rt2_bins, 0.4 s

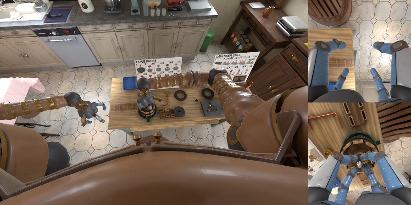R 449 17 953, 0 0 -100, -38 92 0, 23, tips 0 -22 177, 21 -5 176, 3 21 176, -21 5 175. L 407 417 933, 0 0 -100, -70 71 0, 118, tips 0 69 179, 68 0 179, 0 -69 179, -69 0 179. Base. Camera 97 -4 1742, 42 -5 -91, -11 -99 0

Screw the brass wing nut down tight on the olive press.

0 128 128 128 129 128 162 237 128 111 138 147 109 141 137 152 144 108 146 142 128 128 128 128 128 128 101 128 128 128 128 128 128 128 128 128 128 128 128 128 128 128
